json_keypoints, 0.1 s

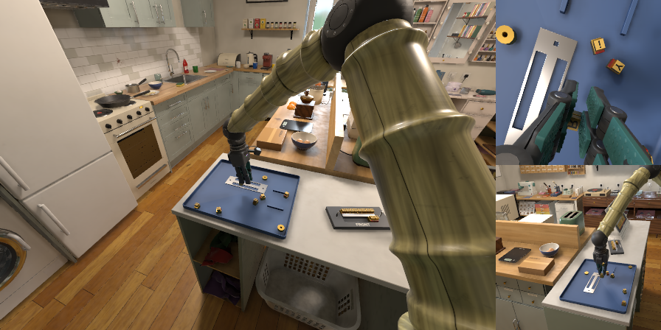R 778 7 973, -6 -17 -98, -95 32 0, 13. Base. Camera 138 0 1507, 81 0 -59, -1 -100 0
{"arm": {"points": [784.6, 27.3, 1091.1, 793.4, 1.4, 973.0, 761.7, 12.2, 973.0]}, "base": [0.0, 0.0, 0.000]}

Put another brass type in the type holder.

{"arm": {"points": [770.8, -19.1, 1091.6, 783.9, -38.2, 973.0, 755.3, -37.2, 973.1]}, "base": [0.1, 0.1, 0.000]}
